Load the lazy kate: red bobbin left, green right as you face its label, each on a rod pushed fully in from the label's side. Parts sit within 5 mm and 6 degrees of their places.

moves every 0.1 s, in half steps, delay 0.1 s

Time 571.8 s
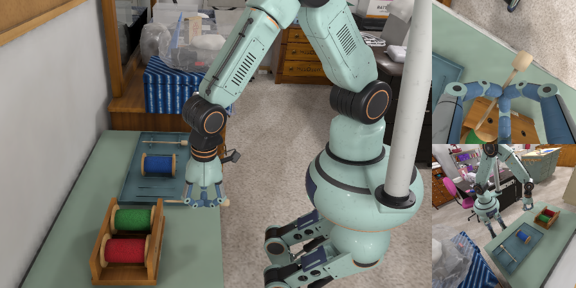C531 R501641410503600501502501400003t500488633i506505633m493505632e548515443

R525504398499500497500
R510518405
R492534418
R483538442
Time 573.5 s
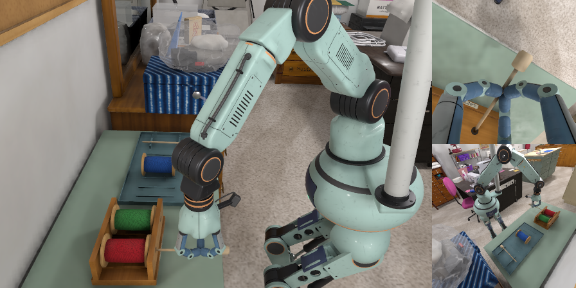C531 R499649382505600501502501400003t500488633i506505633m493505632e542528425

R489500500
R489500500
R487500500
R489502500
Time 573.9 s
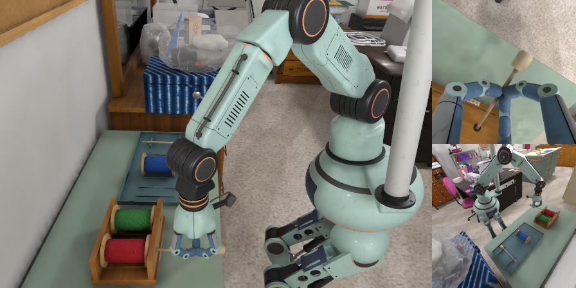C531 R496649381505600501502500400003t500488633i506505633m493505632e541529425

R489502500
R487500500
hold
R496500500
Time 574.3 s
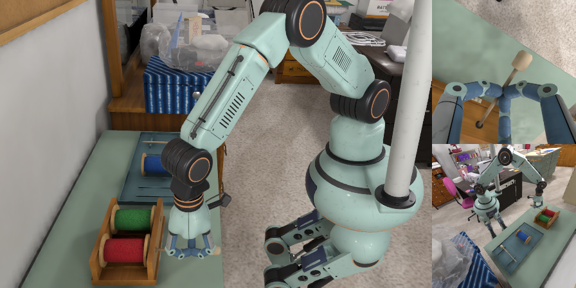C531 R494649381505600501502501400003t500488633i507505633m493505632e540531425

hold
R500500500
hold
R492500499
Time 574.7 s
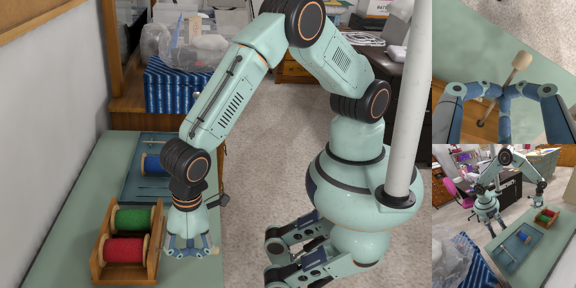C531 R493649381505600501502501400003t500488632i507505633m493505632e540531425

R481500499
R475502499
R477502500
R483500500t500502499i498498498m501498498
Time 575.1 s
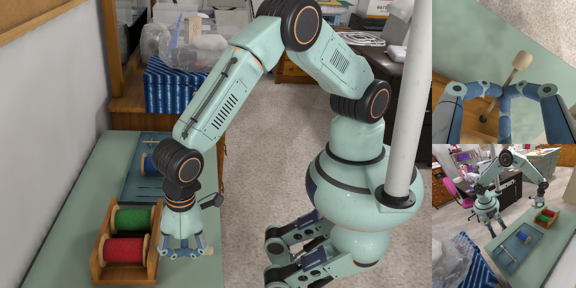C531 R489649381505600501502501400003t500488632i507505633m493505632e539533425

R491500501t500498499i503501499m497501499
Rt500495500i508503500m492503500
Rt500494500i509504500m491504501
hold
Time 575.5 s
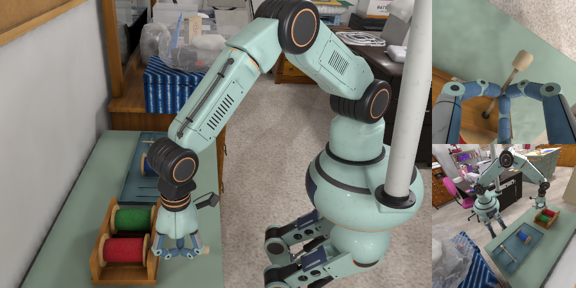C531 R487649381505600501502500400010t500485632i511506632m489506632e538534425

hold
hold
hold
R506486500
R515466499500498500500t500501500i499500500m501499499
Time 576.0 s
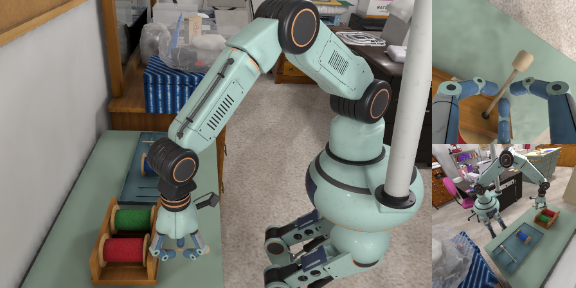C531 R488649381505600501502501400020t500482632i516509632m484509633e538534425

R525460501500490500500t500502499i498499499m502499498
R537472503499476502500t500503499i496498498m504498498
R544486502499466504500t500501500i499499500m501499500
R546494502499464504500t500502500i498498499m503498499
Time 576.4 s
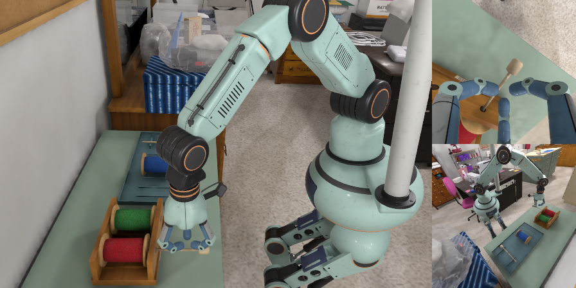C531 R493642382504600501511500401017t500483632i514508632m486508631e542527427

R545498504500464504500t500499501i501501501m499501501
R545498504500464504500t500501499i498499499m502499499
R544502503499466504500t500499501i501501501m499501501
R540508502499470502500t500502499i498499499m502499499
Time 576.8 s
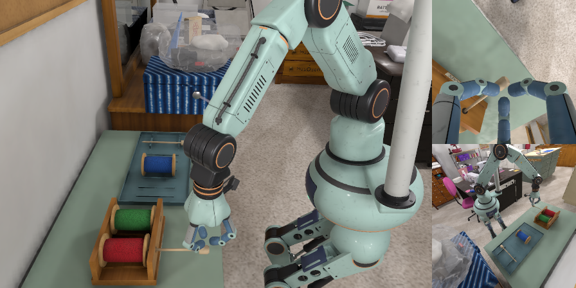C531 R503642382500600501538501407015t500484632i513508632m487508632e548521428

R530520500499480502500i498499499m502499499
R515534501500490500500t500502499i497498499m503498499
R496532500
R478518500500500500500i500500501m500500501
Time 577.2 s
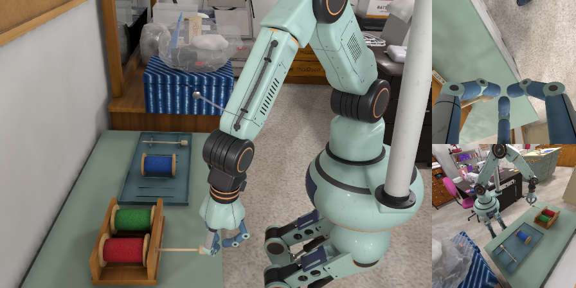C531 R509646383498600500552501415011t500486631i511507631m489506631e549520427

R468506501499500504500t500499501i502501502m498501502
R462502499500500506500
R456502498501500509500
R453504500500500513500t500500501
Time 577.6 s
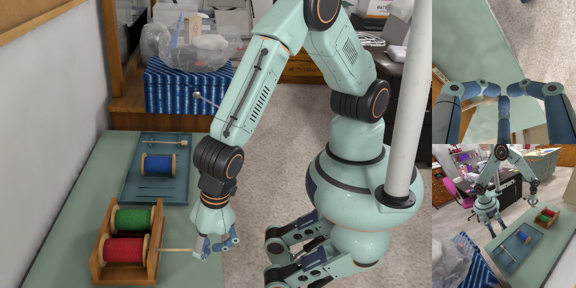C531 R503648383496600500552502415011t500486632i512507632m489507632e546524426

R453504500500500513500
R458502499500500513500
R473502498
R487502500m499500500
